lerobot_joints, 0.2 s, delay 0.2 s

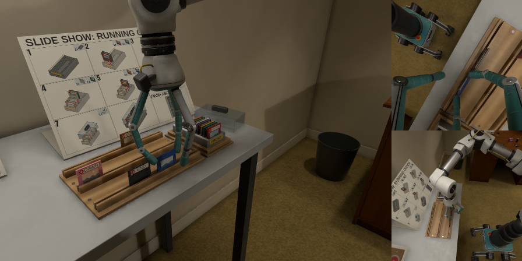R joints 111 30 -113 94 -71 78 -120, 502 -54 58, -11 1 -99, 99 -5 -11, 57, tips 0 -34 200, 31 17 200, -31 18 200. Torso joints 302. Base. Camera 153 262 350, 60 -67 -45, -75 -67 0
{"j1.pos": 111.0, "j2.pos": 29.9, "j3.pos": -113.2, "j4.pos": 93.5, "j5.pos": -70.6, "j6.pos": 77.7, "j7.pos": -119.7, "grip.pos": 33, "thumb_x.pos": 0.0, "thumb_y.pos": -34.3, "thumb_z.pos": 199.6, "index_x.pos": 30.9, "index_y.pos": 17.4, "index_z.pos": 200.1, "middle_x.pos": -30.5, "middle_y.pos": 17.7, "middle_z.pos": 199.9, "t1.pos": 302.0, "forward.pos": 0.0, "left.pos": 0.0, "turn_left.pos": 0.0}

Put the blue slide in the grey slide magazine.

{"j1.pos": 111.4, "j2.pos": 29.9, "j3.pos": -113.0, "j4.pos": 93.5, "j5.pos": -70.2, "j6.pos": 78.1, "j7.pos": -119.7, "grip.pos": 31, "thumb_x.pos": 0.0, "thumb_y.pos": -34.4, "thumb_z.pos": 199.8, "index_x.pos": 29.0, "index_y.pos": 17.5, "index_z.pos": 199.7, "middle_x.pos": -28.5, "middle_y.pos": 16.7, "middle_z.pos": 199.5, "t1.pos": 302.0, "forward.pos": 0.0, "left.pos": 0.0, "turn_left.pos": 0.0}
